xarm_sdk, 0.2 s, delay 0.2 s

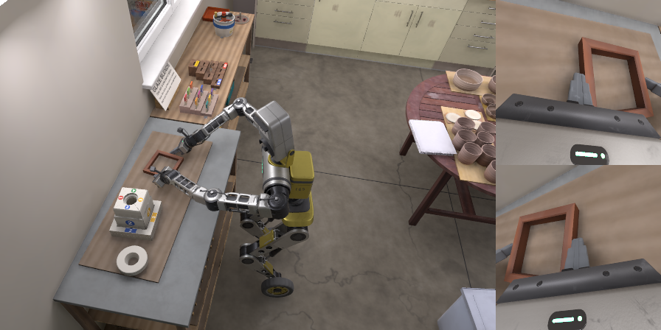R 607 -312 32, 77 5 -64, -11 -97 -21, 0. L 669 -133 31, 57 -52 -64, -52 -83 20, 0. Base. Camera 237 1136 1613, -3 -66 -75, -100 0 4
right.set_servo_cartesian([606.5, -312.2, 32.0, -161.8, -47.8, -20.2])
right.set_gripper_position(0)
left.set_servo_cartesian([669.1, -132.7, 31.3, 162.7, -47.6, -19.4])
left.set_gripper_position(0)
base.move(0.0, 0.0, 0.0)

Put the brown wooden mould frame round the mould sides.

right.set_servo_cartesian([610.9, -301.4, 63.5, -161.4, -47.8, -20.0])
left.set_servo_cartesian([671.4, -126.2, 62.5, 162.4, -47.5, -19.5])
